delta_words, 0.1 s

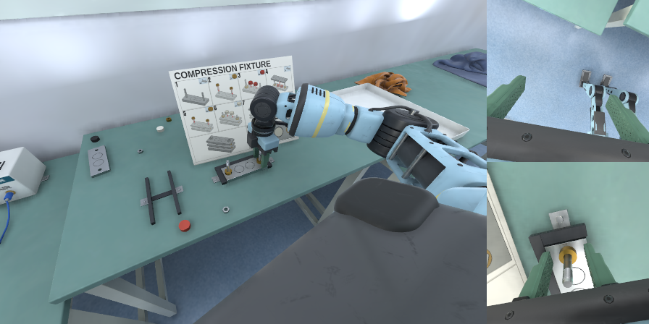R 57 449 444, 0 100 1, 42 1 -91, 43. L -430 303 -108, 0 100 0, 83 0 56, 110. Base. Head -34 46. Camera 476, 0 72 69, 100 0 0

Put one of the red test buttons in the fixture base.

R up 12 tipaway 0 L right 0
